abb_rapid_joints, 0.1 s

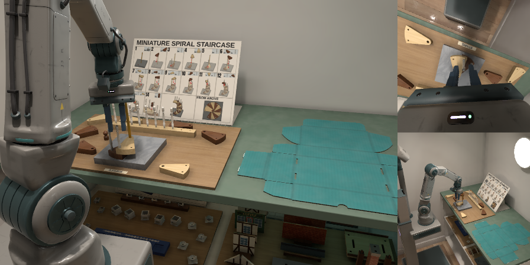R joints 21 10 33 120 -6 53 -7, 441 62 127, -2 1 -100, -38 93 1, 23. Torso joints 471. Camera -319 -362 511, 87 22 -44, 23 -97 -3
MoveAbsJ [21.4,10.3,33.3,120.3,-6.3,52.5,-6.8], vmax, fine, tool0;
g_MoveTo 23.3;
Set_torso [471.1];

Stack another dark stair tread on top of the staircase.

MoveAbsJ [21.6,9.6,33.3,119.8,-5.8,53.6,-7.3], vmax, fine, tool0;
